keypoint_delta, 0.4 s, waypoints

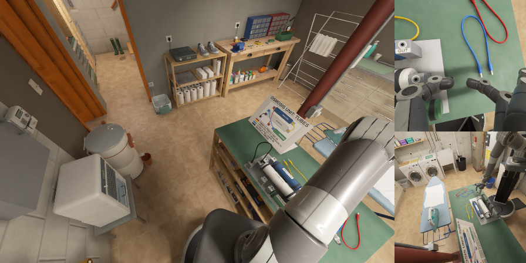R 633 916 153, 44 90 3, 25 -9 -96, 24, tips 0 -25 158, 30 124 157, 0 23 160, -30 124 157. Base. Camera 997, 0 76 65, 100 0 0

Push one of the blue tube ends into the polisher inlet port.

R598505455387523485409528484t500500500m500500500r500500500 B500500500
